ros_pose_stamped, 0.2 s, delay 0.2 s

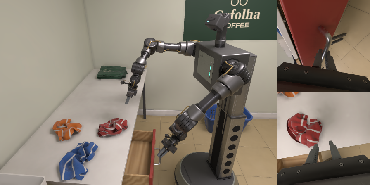R 662 -158 979, 36 -9 -93, -24 -97 0, 34. L 481 178 711, 77 27 -58, -63 17 -75, 12. Base. Camera 720 1139 1723, -10 -88 -46, -99 14 -4
right_pose: {position: {x: 0.6622, y: -0.1585, z: 0.9794}, orientation: {x: 0.975, y: -0.119, z: 0.188, w: 0.021}}
right_gripper: {position: 0.0335}
left_pose: {position: {x: 0.4812, y: 0.1778, z: 0.7106}, orientation: {x: -0.616, y: 0.642, z: -0.189, w: 0.414}}
left_gripper: {position: 0.0117}
base: {forward: 0.0000, left: 0.0000, turn_left: 0.000}

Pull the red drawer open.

right_pose: {position: {x: 0.6608, y: -0.1575, z: 0.9809}, orientation: {x: 0.974, y: -0.119, z: 0.190, w: 0.022}}
left_pose: {position: {x: 0.4698, y: 0.1830, z: 0.7104}, orientation: {x: -0.611, y: 0.645, z: -0.182, w: 0.421}}
left_gripper: {position: 0.0001}
